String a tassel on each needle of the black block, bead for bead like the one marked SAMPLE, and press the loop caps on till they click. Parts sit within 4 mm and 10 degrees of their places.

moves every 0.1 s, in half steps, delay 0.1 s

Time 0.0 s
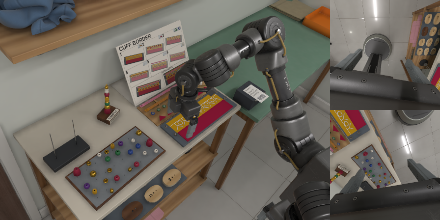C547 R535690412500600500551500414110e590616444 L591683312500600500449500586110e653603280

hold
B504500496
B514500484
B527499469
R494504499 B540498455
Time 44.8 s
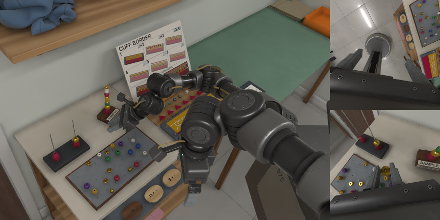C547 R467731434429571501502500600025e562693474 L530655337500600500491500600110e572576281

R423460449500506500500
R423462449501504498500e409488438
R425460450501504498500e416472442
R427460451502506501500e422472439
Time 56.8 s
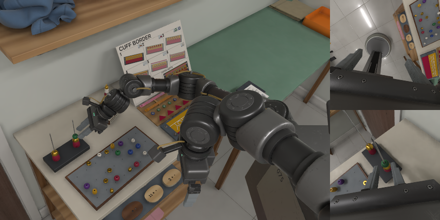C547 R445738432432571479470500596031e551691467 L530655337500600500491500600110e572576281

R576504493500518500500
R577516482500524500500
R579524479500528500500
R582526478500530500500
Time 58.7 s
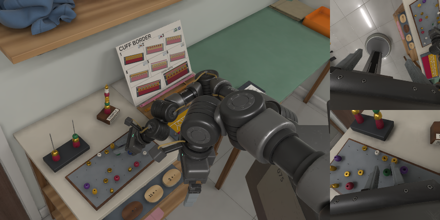C547 R479752425430571506508500600031e568697474 L530655337500600500491500600110e572576281

hold
R501514498
R500528500
R500532500
R500526500
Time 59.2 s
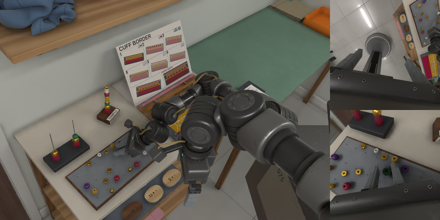C547 R479756425430571506509500600031e569699474 L530655337500600500491500600110e572576281

R501516498
hold
hold
R502498501500500500487
hold
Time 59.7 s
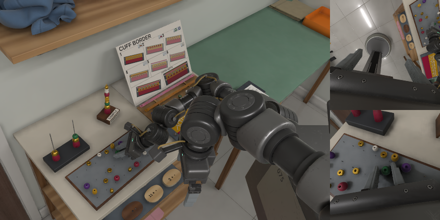C547 R479758425430571506508500600031e570700473 L530655337500600500491500600110e572576281

hold
hold
hold
R500500500500500500493
R500500500500500500504
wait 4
R500482500
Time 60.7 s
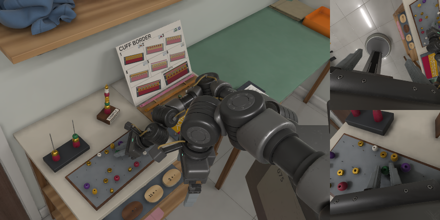C547 R480758425430571506508500600022e570700474 L530655337500600500491500600110e572576281

R498462499
R487438495
R471424490
R445422483
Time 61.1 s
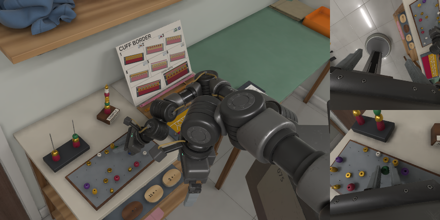C547 R477746424429570506508501600022e564696473 L530655337500600500491500600110e572576281

R426430476
R415436475
R415438475
R417438476
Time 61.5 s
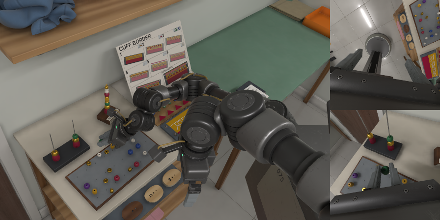C547 R459732419430571506508500600022e547694463 L530655337500600500491500600110e572576281

R417438476500502500500
R417438476
R417440476
R418446478
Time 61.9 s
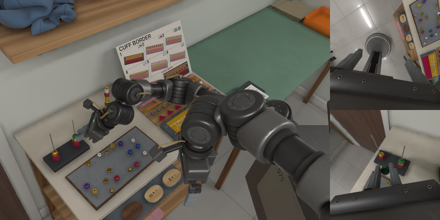C547 R441719414430571506509501600022e532688451 L530655337500600500491500600110e572576281

R420454482
R436470491
R455484497
R477494503
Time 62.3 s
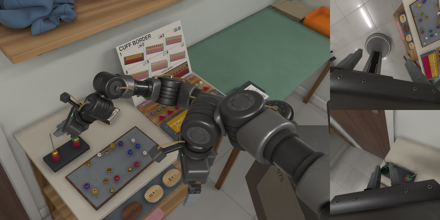C547 R427712412430571506509500600022e524681442 L530655337500600500491500600110e572576281

hold
hold
hold
hold
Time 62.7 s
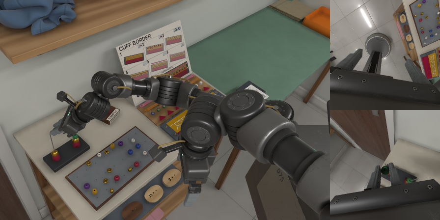C547 R427712412430571506509500600022e524681442 L530655337500600500491500600110e572576281

R499500497
R492500498
R477502500
R468506503
R474512501
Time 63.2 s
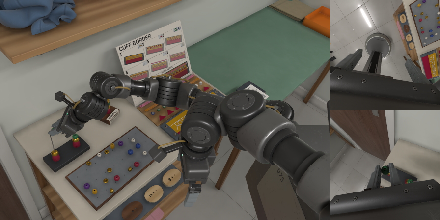C547 R423712412430571506509500600022e522680440 L530655337500600500491500600110e572576281

R483518502
R493522500
R501534503
R502554501
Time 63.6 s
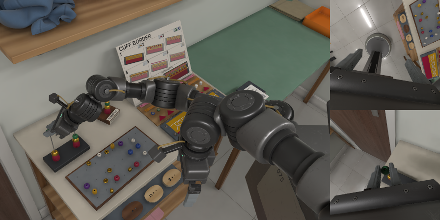C547 R420717413430571506509500600022e523682439 L530655337500600500491500600110e572576281

R500568500
R500574500
R500570500
R500568500
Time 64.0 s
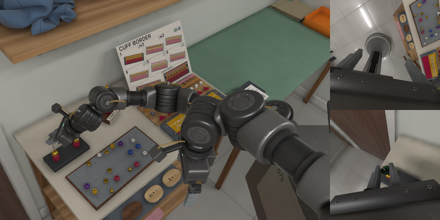C547 R420731413430571506509500600022e525689439 L530655337500600500491500600110e572576281

R502556501
R502538501
R500522500502500501510
R500508500502500501509
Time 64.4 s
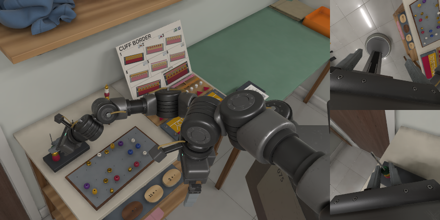C547 R420742413430571506509500600022e526693438 L530655337500600500491500600110e572576281

hold
hold
hold
hold
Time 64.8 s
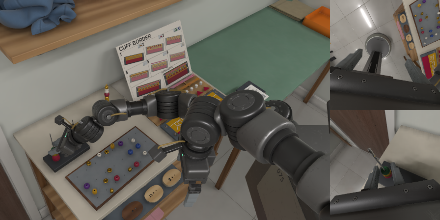C547 R420742413429571507509500600031e526693438 L530655337500600500491500600110e572576281

R499500497
hold
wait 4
R502500501
hold
